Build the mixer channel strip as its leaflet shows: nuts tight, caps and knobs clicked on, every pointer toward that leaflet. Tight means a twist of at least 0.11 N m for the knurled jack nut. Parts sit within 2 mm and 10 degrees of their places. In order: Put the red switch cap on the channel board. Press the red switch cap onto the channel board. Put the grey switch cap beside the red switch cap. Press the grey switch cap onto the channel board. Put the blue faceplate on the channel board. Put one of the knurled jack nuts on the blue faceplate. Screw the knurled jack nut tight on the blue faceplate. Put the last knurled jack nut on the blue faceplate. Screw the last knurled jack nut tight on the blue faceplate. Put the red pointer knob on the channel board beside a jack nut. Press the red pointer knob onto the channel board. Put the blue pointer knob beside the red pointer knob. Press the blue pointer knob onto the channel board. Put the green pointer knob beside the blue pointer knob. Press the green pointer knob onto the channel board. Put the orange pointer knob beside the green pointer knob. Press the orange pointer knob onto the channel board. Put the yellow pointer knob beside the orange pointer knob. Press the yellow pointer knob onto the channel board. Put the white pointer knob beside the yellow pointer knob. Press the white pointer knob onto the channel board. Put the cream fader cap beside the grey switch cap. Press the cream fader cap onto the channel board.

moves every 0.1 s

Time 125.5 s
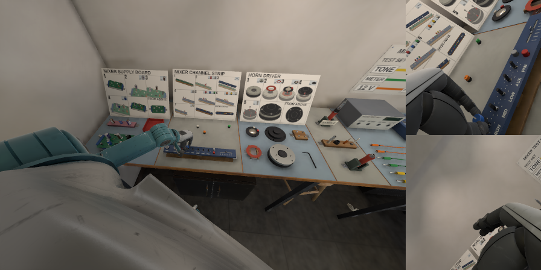C549 R622548268419490558558497581096t515488623i521606624m504606625e603590174 L484642349501600503444503417002t515465624i516440625m507455563e408593289 E535550

L500506499
L500506499
L500504500
hold
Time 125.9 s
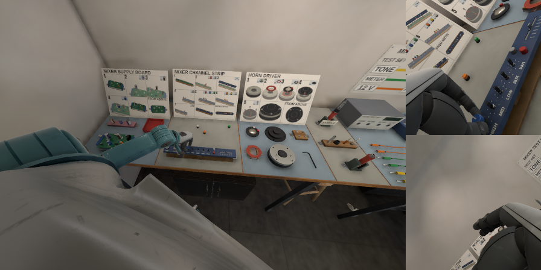C549 R622548268419490558558497581096t515488623i521606624m504606625e603590174 L484644349501600503444503417002t515464624i516440625m507455563e408594288 E535550

hold
Lt501494498i501507498m500500499
Lt500498499i500502499m500500499
Lt500501500i500499500m500500501
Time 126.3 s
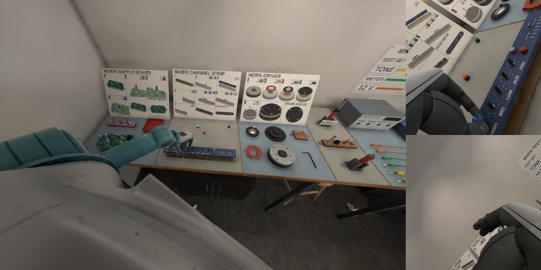C549 R622548268419490558558497581096t515488623i521606624m504606625e603590174 L484644349501600503444503417003t515465624i516439625m507455563e408594288 E535550

Lt500501500i500499500m500500501
Lt500502500i500498500
Lt500502500i500498500
Lt500502500i500498500
L500500500t501503500m500500501
L500499500m500499503
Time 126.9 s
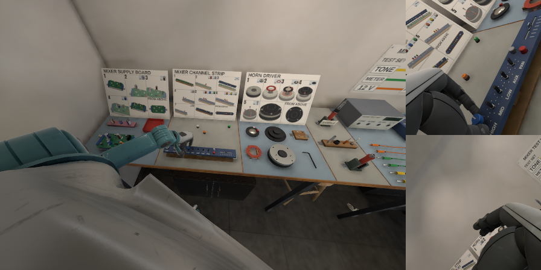C549 R622548268419490558558497581096t515488623i521606624m504606625e603590174 L484645349501600503444503417007t515468624i516436625m507455564e408594288 E535550

L500491500499500501500t500503500m500501506
L500485500497500501500i500499500m499501504
L500488500m499503505
L500496500m500501504
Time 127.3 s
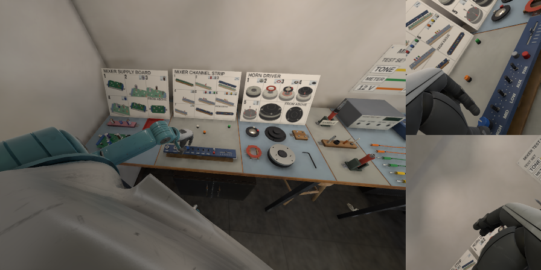C549 R622548268419490558558497581096t515488623i521606624m504606625e603590174 L484640349500600500444500417010t515471624i516435625m506456569e408593291 E535550

hold
Lm500500502
L500500501499500500500m500500502
L502498505497500496500m500499502
